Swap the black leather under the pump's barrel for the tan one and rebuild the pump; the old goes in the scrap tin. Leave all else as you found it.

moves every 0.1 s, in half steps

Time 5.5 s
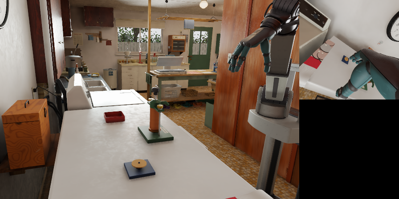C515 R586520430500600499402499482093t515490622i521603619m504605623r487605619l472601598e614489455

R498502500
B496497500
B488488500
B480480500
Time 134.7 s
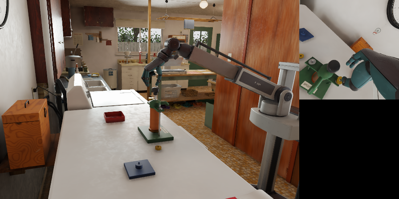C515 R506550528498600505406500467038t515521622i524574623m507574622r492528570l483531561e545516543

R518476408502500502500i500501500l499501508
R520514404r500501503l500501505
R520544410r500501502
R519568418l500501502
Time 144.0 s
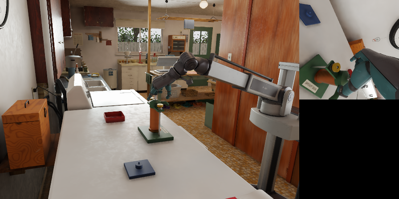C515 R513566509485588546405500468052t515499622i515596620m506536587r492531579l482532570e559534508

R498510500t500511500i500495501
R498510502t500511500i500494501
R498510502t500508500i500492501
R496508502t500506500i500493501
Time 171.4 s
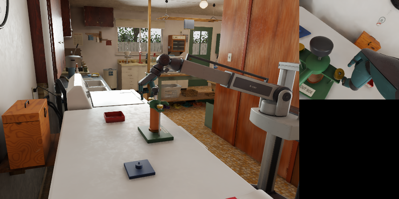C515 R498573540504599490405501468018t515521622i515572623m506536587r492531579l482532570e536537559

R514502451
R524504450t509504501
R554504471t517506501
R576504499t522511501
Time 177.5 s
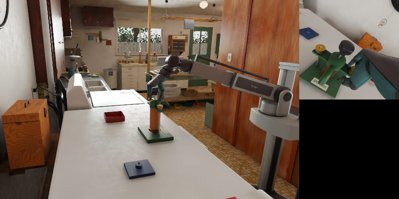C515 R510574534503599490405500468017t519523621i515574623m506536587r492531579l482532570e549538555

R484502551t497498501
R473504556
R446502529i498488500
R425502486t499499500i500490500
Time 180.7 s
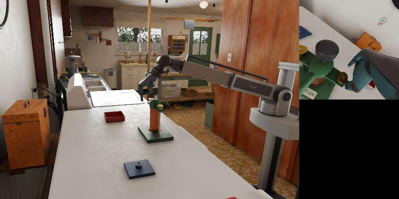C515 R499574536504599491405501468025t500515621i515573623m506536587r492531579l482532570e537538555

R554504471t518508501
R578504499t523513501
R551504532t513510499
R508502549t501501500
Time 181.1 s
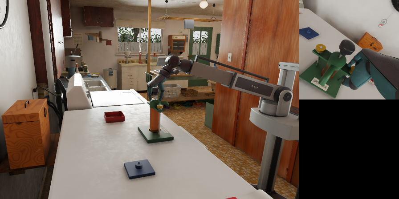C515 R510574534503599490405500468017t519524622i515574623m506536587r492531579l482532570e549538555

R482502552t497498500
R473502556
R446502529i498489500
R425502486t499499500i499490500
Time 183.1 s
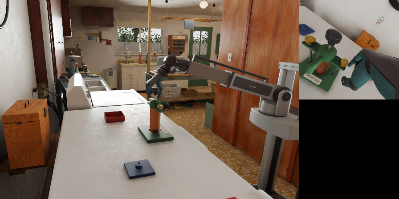C515 R508574544503599490405500468019t516521622i515574623m506536587r492531579l482532570e547538563

hold
hold
R498484502t499499500i500501500
R502464504t499496500i500504500
R519448512t500492500i500508500
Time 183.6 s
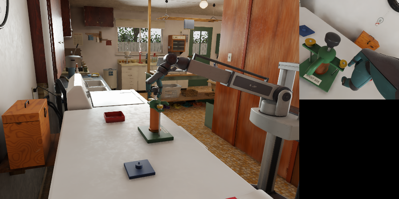C515 R508570544503599490405500468020t515520622i515575623m506536587r492531579l482532570e547535563

R540442525t500490500i500510499
R557442535t500489500i500511499
R565446539t500488500i500511498
R567444538t500488500i500511498
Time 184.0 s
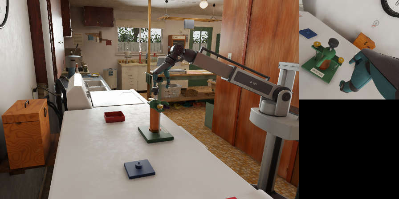C515 R520558550503599490405499468039t515508622i515587622m506536587r492531579l482532570e558524568

R563448537t500488500i500511498
R551458530t500489500i500510497
R536472521t500492500
R517486513
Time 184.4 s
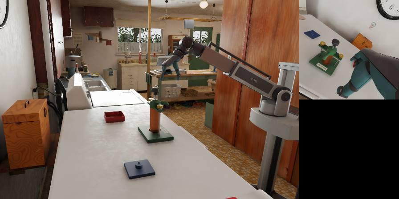C515 R531548557503599490405499468059t515494622i515600620m506536587r492531579l482532570e568516574

R502496506
hold
hold
hold
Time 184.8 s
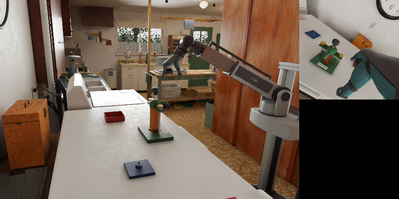C515 R532547557503599490405500468061t515492622i515601619m506536587r492531579l482532570e569515574

hold
hold
hold
hold
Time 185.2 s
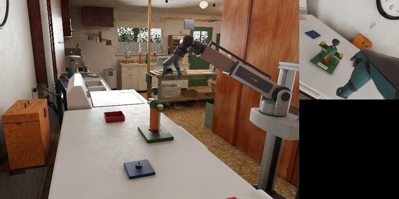C515 R532547557503599490405500468061t515492622i515601619m506536587r492531579l482532570e569515574

hold
hold
hold
hold
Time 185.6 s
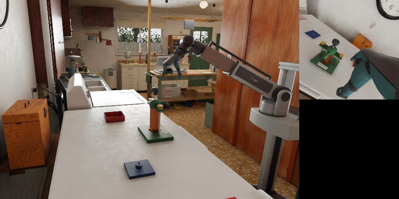C515 R532547557503599490405500468061t515492622i515601619m506536587r492531579l482532570e569515574

done
